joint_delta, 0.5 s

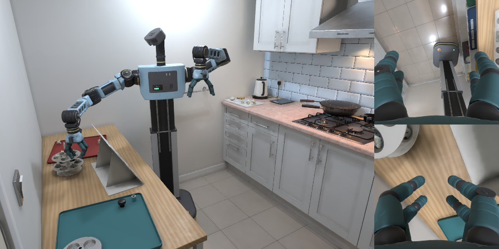R joints 49 60 -45 59 -110 86 92, 499 -530 163, 1 0 -100, 17 99 0, 34, tips 19 -25 131, 19 25 131, -19 24 131, -19 -24 131. L joints 123 32 -105 79 -64 98 -45, 511 161 459, 0 0 -100, 0 -100 0, 112, tips 19 66 131, 19 -66 131, -19 -66 131, -19 66 131. Torso joints 872. Base. Camera 1844 -183 760, -93 18 -33, 20 98 -3

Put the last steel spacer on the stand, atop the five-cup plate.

R504495498494497501498499t500500500i500500500m500500500r500500500 L497497499493499500496500 B570521501
